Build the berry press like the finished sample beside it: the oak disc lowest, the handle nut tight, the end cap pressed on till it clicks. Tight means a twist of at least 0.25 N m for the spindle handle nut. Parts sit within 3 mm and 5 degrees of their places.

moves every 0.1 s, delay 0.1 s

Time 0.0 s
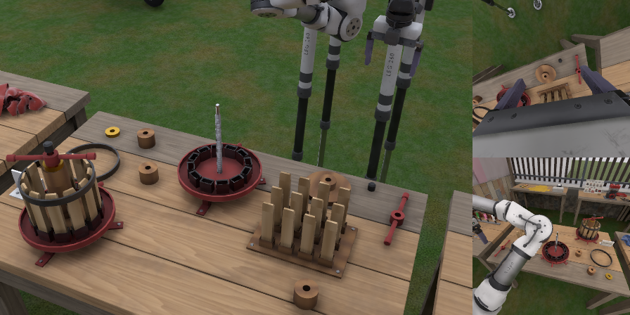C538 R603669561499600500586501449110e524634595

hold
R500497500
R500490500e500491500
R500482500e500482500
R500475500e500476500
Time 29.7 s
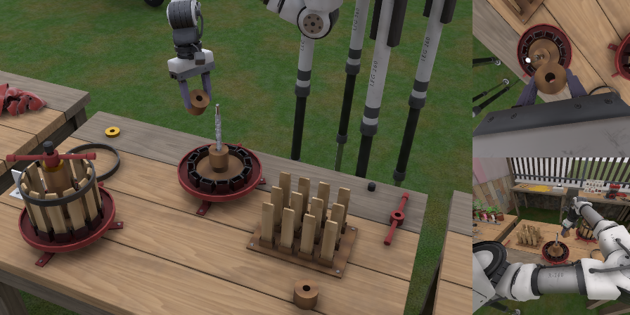C538 R480684545516597479420500440053e481629647

R525475491471500478500
R516488494478499484500
R508504496488500491500
R503510498495500496500
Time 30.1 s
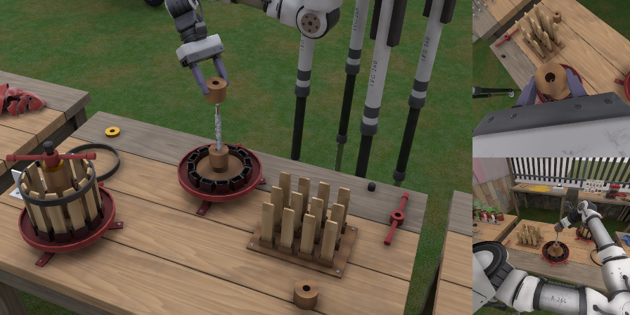C538 R491673542541574447420500440053e482649660

hold
hold
hold
hold
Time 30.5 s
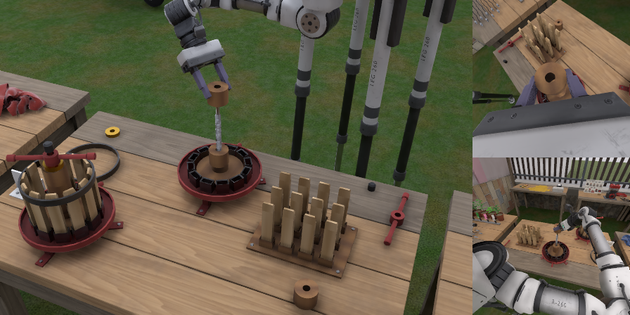C538 R492676541543570444420500439053e482654661

hold
R499506500501500500500
R499511500e501499502
R499516500e501502502
R500518500e501507503
R500520500e500511501
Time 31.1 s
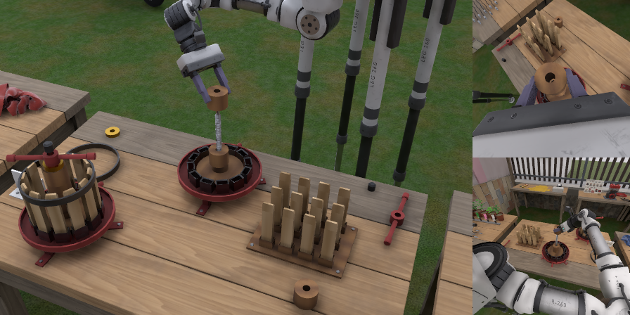C538 R492680541543571444420501439053e482654661

R500523500
R500531500
R500539500
R500545500
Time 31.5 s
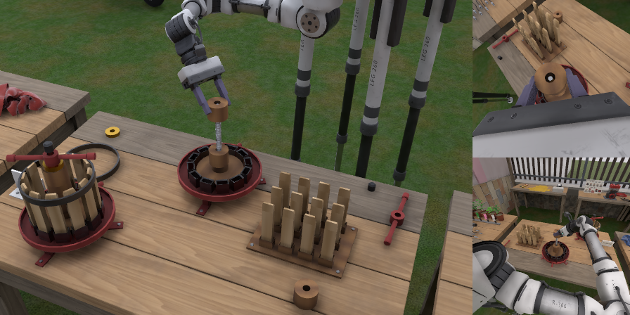C538 R492690541543571444420501439053e482660662

R500547500
R500543501
R499534501
R499523500
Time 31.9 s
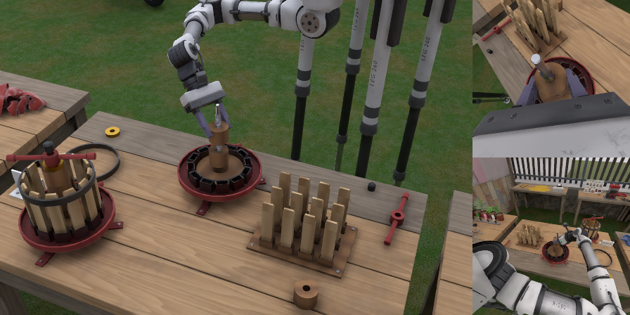C538 R492708541543571444420501439053e483669663

R500515500
hold
R500502501
hold
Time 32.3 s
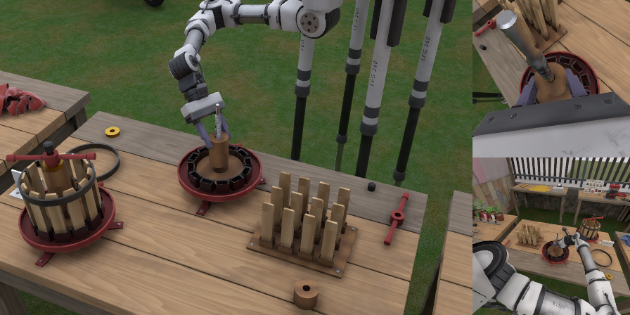C538 R492715541543571444420501439053e484673663

hold
R500501500501500500525
hold
hold
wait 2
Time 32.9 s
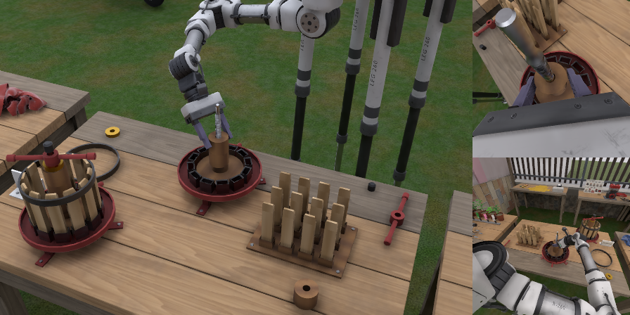C538 R492715541543571444420501440068e484673662

hold
hold
hold
R497493504
R494485508500500501500
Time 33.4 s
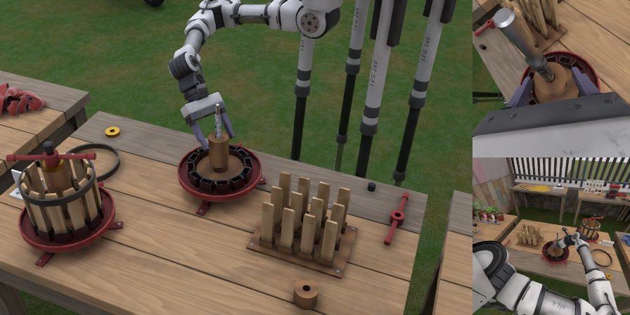C538 R492715541543571444420501439078e484673662

R490471512503500502500
R490462511508500505500
R500466492518500513500
R514477470528499520500
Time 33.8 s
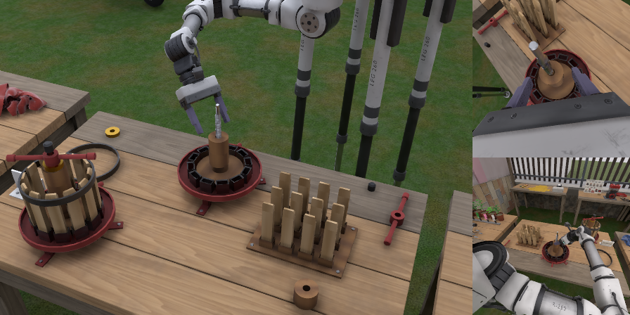C538 R488703545539577450420501440078e484664664

R523484455531499523500
R525487450529500522500e494434392
R527489448522501517500e502466396
R529491445516500512500e506494404
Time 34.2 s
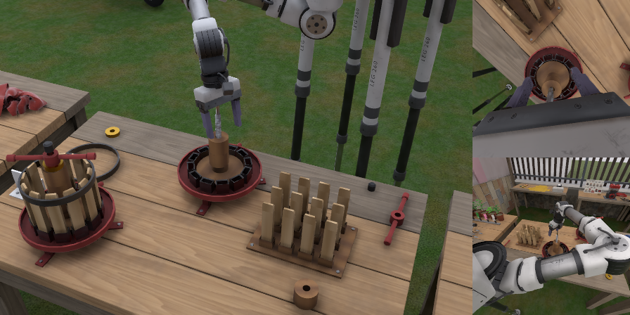C538 R497697527511599488420502440078e477632629

R530495444510500508500e510505416
R531498443506500505500
R531499442
R532501441
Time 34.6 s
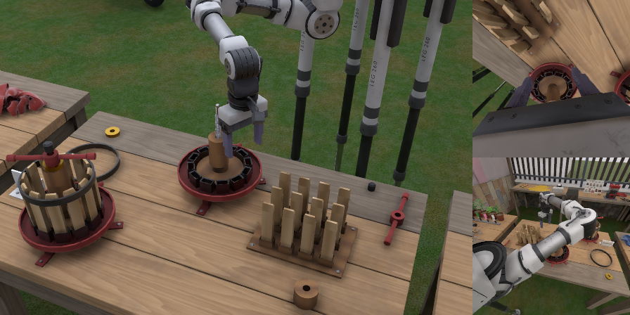C538 R509694504501600501420502440078e481631594

R532507441
R531512441498499499500
R530519442496499498500
R529525444495499497500
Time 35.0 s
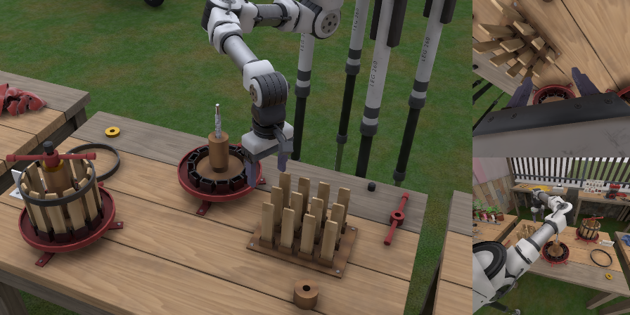C538 R522697480502600501420502440078e493635569

R528533448494500496500
R526539450493500495500
R524546454492500495500
R522549457491500495500
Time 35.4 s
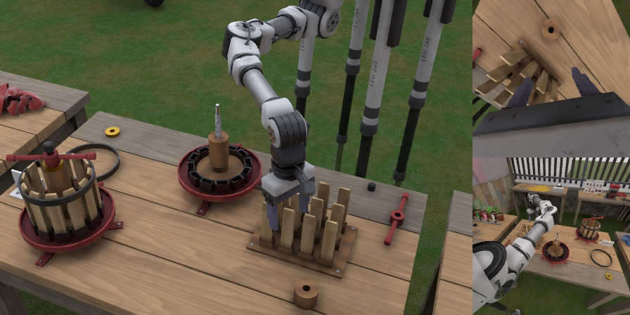C538 R533711459507600494420502440078e506646552

R520549462491500495500
R517545467492500495500
R512534475493500496500
R507522484495500497500
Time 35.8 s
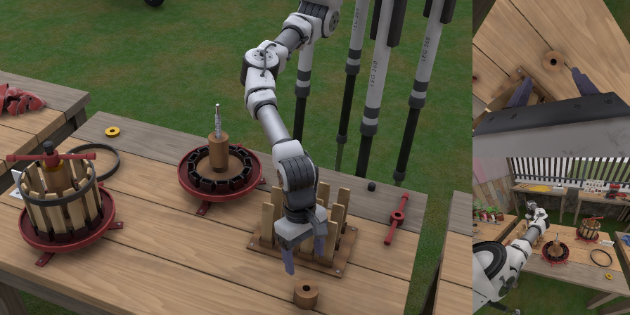C538 R542730444514598484420501440078e517660543

R502510492
hold
hold
hold
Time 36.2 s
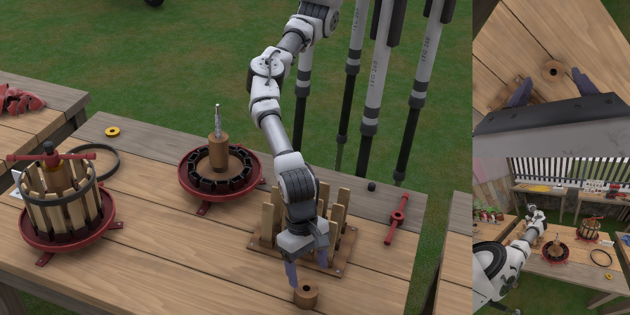C538 R543734441516597481420501440078e521664541

hold
R499507499
R499515498
R500525497
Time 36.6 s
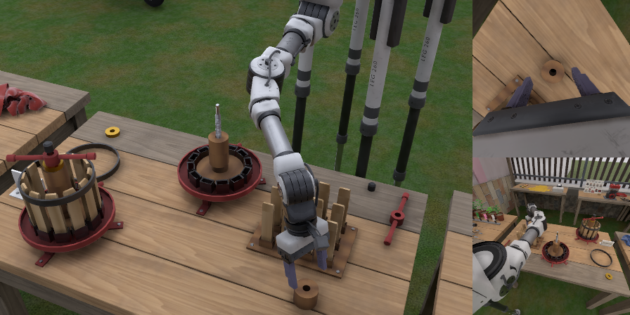C538 R543735441516597480420501440078e521664541

R500530497499500500500
R500527498
R499520500
R500510500
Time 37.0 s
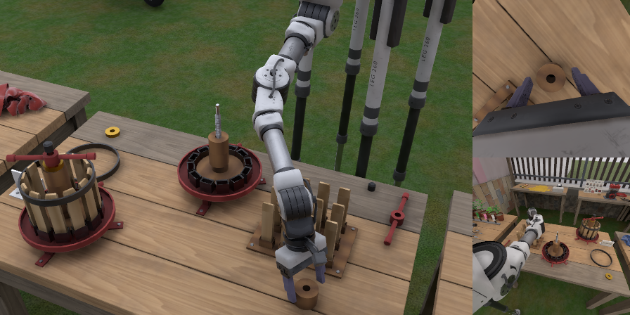C538 R543746440516597480420501440078e524671540

hold
R500500500
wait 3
R500500500500500500460
R500500500500500500460
R500500500500500500460
hold
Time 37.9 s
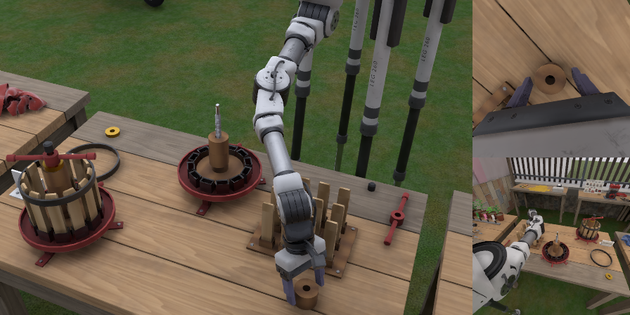C538 R543748440516597480420501440078e525672540

R500500500500500500460
R500500500500500500460
R500500500500500500490
R500500500500500500490
R500496500500500500490
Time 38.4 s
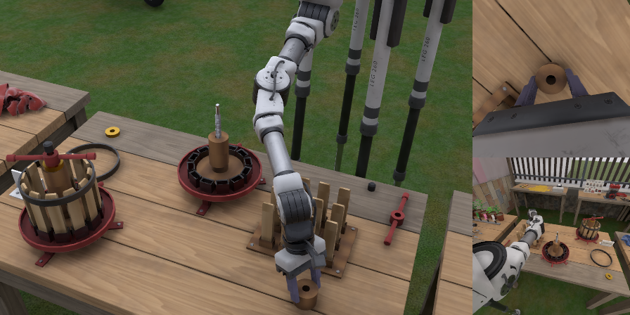C538 R543748440516597480420501440055e525672540

R500489500
R498475502500499500500
R494461507
R485452515500498500500
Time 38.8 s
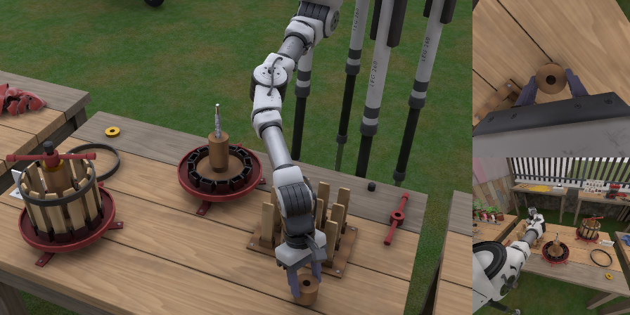C538 R542741441516597480420500439055e523669541

R476451525500496500500
R468454533500494500500
R465457537501493499500
R465459537501493499500
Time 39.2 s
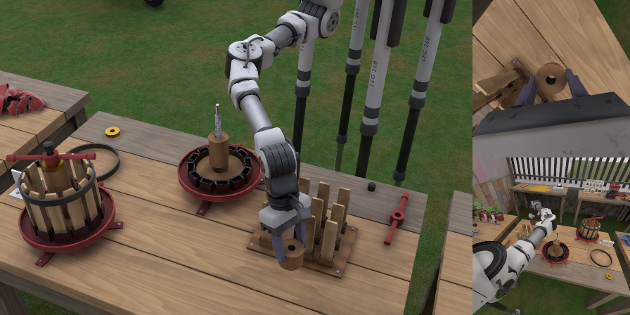C538 R532722452517597480424500435055e507658550

R465459537500493500500
R465459538500493500500
R465459539501493500500
R466461541501493499500
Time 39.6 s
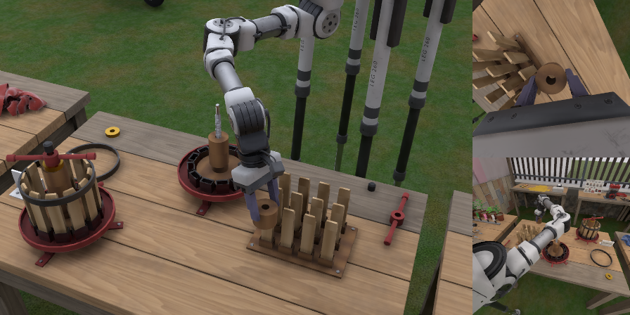C538 R518705467519597482431500428055e493649565

R469463544500493500500
R471465547500492500500
R474467551501492500500
R477469554501492499500
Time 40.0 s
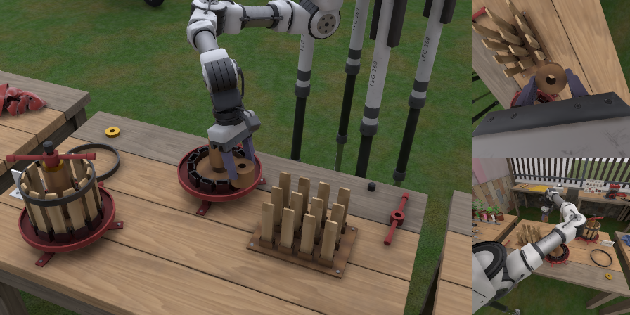C538 R505690485520597484439500421055e483642582

R480472557500492499500
R483475559500492499500
R486478560501492500500
R488480561501491500500
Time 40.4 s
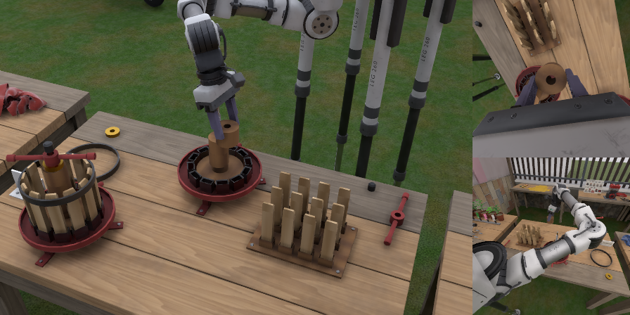C538 R497679509522596486447500415055e477637603

R489481562500491500500
R489484561500492499500
R490489556501493499500
R492498542501494499500
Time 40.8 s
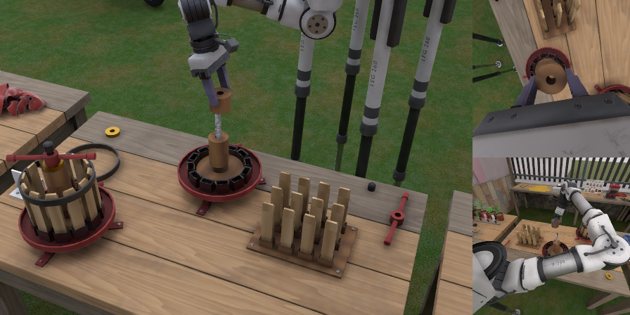C538 R493672534523597489457500410055e475636625

R496509523
R498512508
R500508501
R500502500
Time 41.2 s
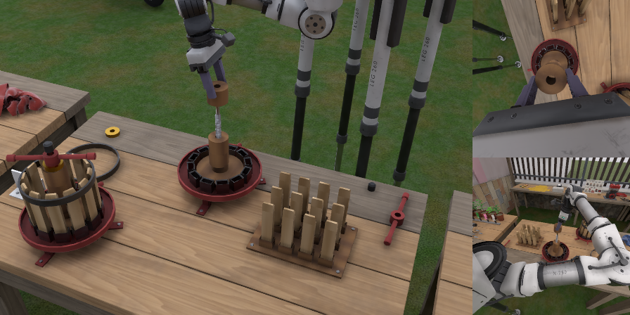C538 R491675542524597491461501408055e476639636

hold
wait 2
R500505500
R500511501500500501500e501500503
R499516501e500504504
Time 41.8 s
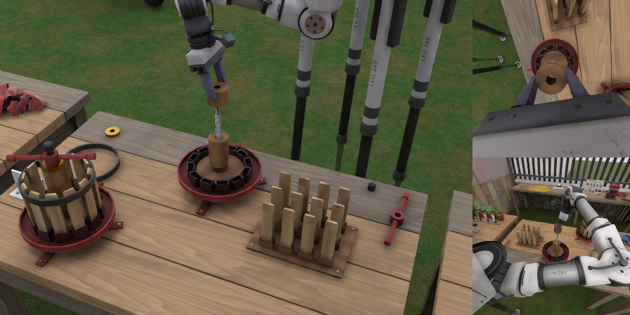C538 R491676542524596490461501408055e476640636

R499518500e499508503
R500520499e498511502
R500523500e498512501
R500529500e498514503
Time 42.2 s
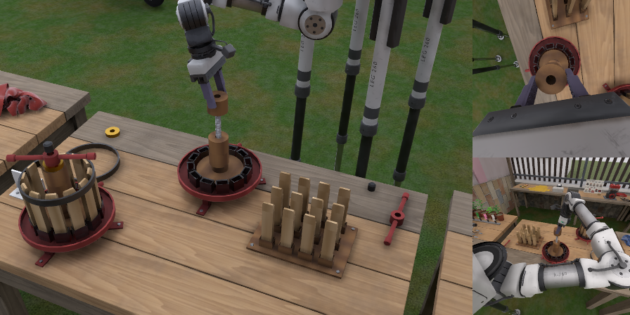C538 R491683542524597490461500408055e475642637

R500536500
R500536500
R500531500
R500522500
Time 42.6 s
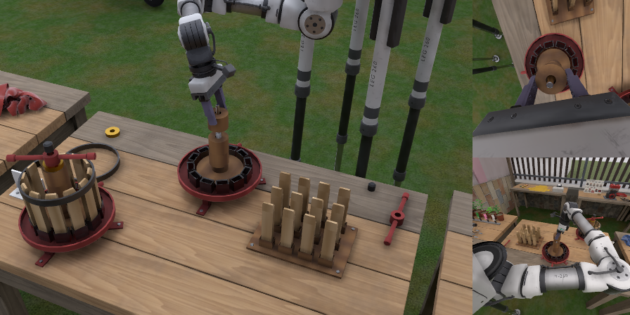C538 R491697542524597490461500408055e475649638

R500514500
hold
hold
R500500500
